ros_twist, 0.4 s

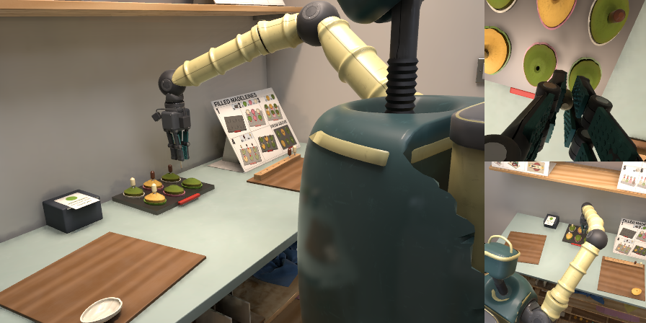R 879 -71 139, 0 -1 -100, 25 -97 1, 10. Base. Camera -312 592 514, 76 -58 -29, -62 -78 -5

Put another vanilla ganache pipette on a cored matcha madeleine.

twist: {linear: {x: 0.008, y: 0.100, z: -0.008}, angular: {x: 0.01, y: -0.01, z: -0.02}}
gripper: {position: 0.008}
cmd_vel: {linear: {x: 0.000, y: 0.000}, angular: {z: 0.000}}
